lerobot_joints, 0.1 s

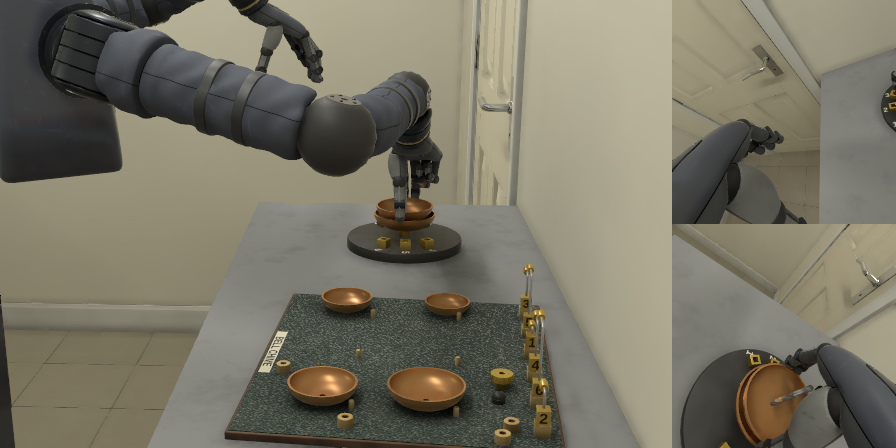R joints 69 52 -75 101 79 -53 -3, 561 -173 71, 1 0 -100, 65 76 1, 85, tips 15 -1 125, 24 100 126, 6 97 125, -10 43 56, -22 42 51. L joints 94 39 -74 123 66 -98 78, 484 105 247, 0 0 -100, -100 0 0, 96, tips 15 12 123, 21 -106 124, 4 -106 125, -13 -107 122, -28 -104 102. Torso joints 700. Base. Camera -248 -1460 491, 45 85 -29, 88 -47 0
{"right_j1.pos": 68.7, "right_j2.pos": 52.3, "right_j3.pos": -74.6, "right_j4.pos": 100.7, "right_j5.pos": 78.7, "right_j6.pos": -53.4, "right_j7.pos": -3.2, "right_grip.pos": 88, "right_thumb_x.pos": 14.9, "right_thumb_y.pos": -1.3, "right_thumb_z.pos": 124.5, "right_index_x.pos": 23.6, "right_index_y.pos": 99.7, "right_index_z.pos": 125.6, "right_middle_x.pos": 6.3, "right_middle_y.pos": 97.1, "right_middle_z.pos": 125.4, "right_ring_x.pos": -9.9, "right_ring_y.pos": 43.0, "right_ring_z.pos": 55.6, "right_little_x.pos": -21.7, "right_little_y.pos": 41.7, "right_little_z.pos": 50.8, "left_j1.pos": 94.1, "left_j2.pos": 39.0, "left_j3.pos": -74.1, "left_j4.pos": 122.7, "left_j5.pos": 65.6, "left_j6.pos": -98.3, "left_j7.pos": 78.3, "left_grip.pos": 100, "left_thumb_x.pos": 15.1, "left_thumb_y.pos": 12.0, "left_thumb_z.pos": 123.1, "left_index_x.pos": 21.1, "left_index_y.pos": -105.7, "left_index_z.pos": 124.2, "left_middle_x.pos": 4.0, "left_middle_y.pos": -106.2, "left_middle_z.pos": 125.3, "left_ring_x.pos": -12.5, "left_ring_y.pos": -106.9, "left_ring_z.pos": 121.5, "left_little_x.pos": -28.1, "left_little_y.pos": -104.4, "left_little_z.pos": 102.2, "t1.pos": 700.1, "forward.pos": 0.0, "left.pos": 0.0, "turn_left.pos": 0.0}

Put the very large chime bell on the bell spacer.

{"right_j1.pos": 69.0, "right_j2.pos": 52.3, "right_j3.pos": -74.5, "right_j4.pos": 100.7, "right_j5.pos": 78.8, "right_j6.pos": -53.7, "right_j7.pos": -3.2, "right_grip.pos": 92, "right_thumb_x.pos": 15.0, "right_thumb_y.pos": -3.3, "right_thumb_z.pos": 124.6, "right_index_x.pos": 23.6, "right_index_y.pos": 100.5, "right_index_z.pos": 126.2, "right_middle_x.pos": 6.3, "right_middle_y.pos": 99.7, "right_middle_z.pos": 125.4, "right_ring_x.pos": -10.0, "right_ring_y.pos": 43.3, "right_ring_z.pos": 55.4, "right_little_x.pos": -21.0, "right_little_y.pos": 40.8, "right_little_z.pos": 51.5, "left_j1.pos": 94.1, "left_j2.pos": 39.0, "left_j3.pos": -74.1, "left_j4.pos": 122.7, "left_j5.pos": 65.6, "left_j6.pos": -98.3, "left_j7.pos": 78.4, "left_grip.pos": 100, "left_thumb_x.pos": 15.1, "left_thumb_y.pos": 12.0, "left_thumb_z.pos": 123.1, "left_index_x.pos": 21.1, "left_index_y.pos": -105.7, "left_index_z.pos": 124.2, "left_middle_x.pos": 4.0, "left_middle_y.pos": -106.2, "left_middle_z.pos": 125.3, "left_ring_x.pos": -12.5, "left_ring_y.pos": -106.9, "left_ring_z.pos": 121.6, "left_little_x.pos": -28.1, "left_little_y.pos": -104.4, "left_little_z.pos": 102.2, "t1.pos": 700.1, "forward.pos": 0.0, "left.pos": 0.0, "turn_left.pos": 0.0}
